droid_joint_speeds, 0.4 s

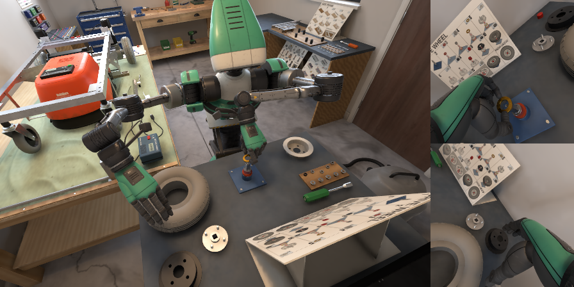R joints 124 59 -90 67 110 -77 -27, 630 -361 198, 0 0 -100, 79 61 0, 96, tips 15 -12 123, 21 106 124, 4 106 125, -13 107 122, -28 104 102. L joints 121 19 -88 112 71 -98 100, 470 -39 119, 0 -1 -100, -99 -16 0, 18, tips 17 -24 107, 17 -68 108, 6 -45 64, -10 -42 58, -21 -42 52. Torso joints 152. Base. Camera 959 -212 690, -72 8 -69, 17 98 -7

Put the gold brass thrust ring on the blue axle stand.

[0.00, 0.00, 0.00, 0.00, 0.00, 0.00, 0.00, 0.00, 0.000, 0.000, 0.000, 0.000, 0.000, 0.000, 0.000, 0.000, 0.000, 0.000, 0.000, 0.000, 0.000, 0.000, 0.000, -0.09, 0.00, -0.08, 0.05, -0.11, 0.05, 0.07, 0.97, 0.000, 0.000, 0.000, 0.000, 0.000, 0.000, 0.000, 0.000, 0.000, 0.000, 0.000, 0.000, 0.000, 0.000, 0.000, 0.000, 0.000, 0.000, 0.000]
